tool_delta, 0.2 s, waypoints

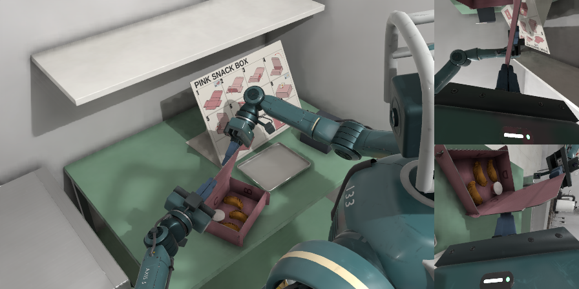R 26 799 869, -41 58 -70, -29 -81 -50, 0. L -18 740 727, 51 -1 86, -82 -31 48, 0. Base. Camera 1727, 0 64 77, 100 0 0

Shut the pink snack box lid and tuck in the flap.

R509498501502499500500 L501475500500501536499 B500500500
